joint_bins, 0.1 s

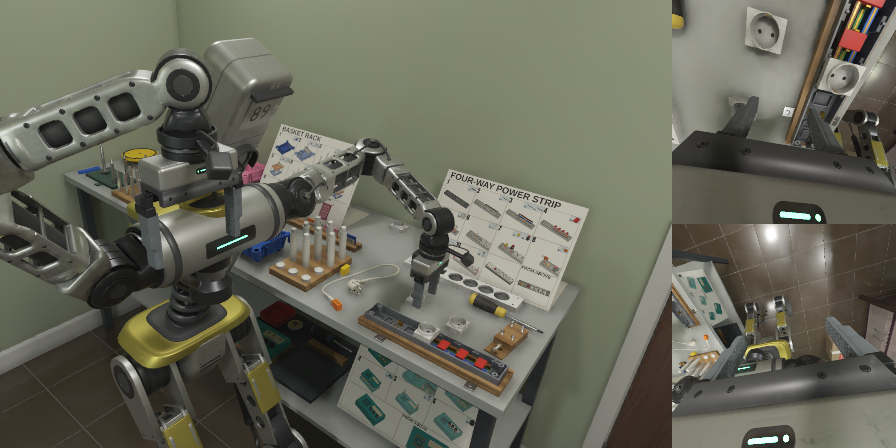R joints 164 40 -115 96 -33 112 -125, 282 -192 471, 0 0 -100, 0 -100 0, 110. L joints 27 98 -40 116 92 -76 23, 316 436 86, -1 -1 -100, 3 -100 0, 68. Torso joints 377. Base. Camera 775 -523 793, -55 70 -45, 77 64 5

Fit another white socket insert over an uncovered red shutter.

128 128 128 129 128 128 128 255 129 139 115 126 134 141 115 159 129 128 128 128
